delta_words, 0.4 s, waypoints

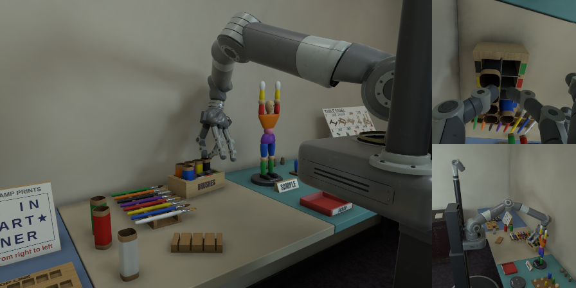R -28 268 1146, -16 96 -22, 71 -4 -70, 10, tips 0 -20 175, 30 103 172, 0 13 177, -30 107 171. Base. Camera 403, 0 20 98, 100 0 0

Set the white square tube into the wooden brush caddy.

R left 34 up 23 near 131 tipaway 2 ccw 17 tipright 3 open 1t500502501i500521485m500503501r500516487 B500500500
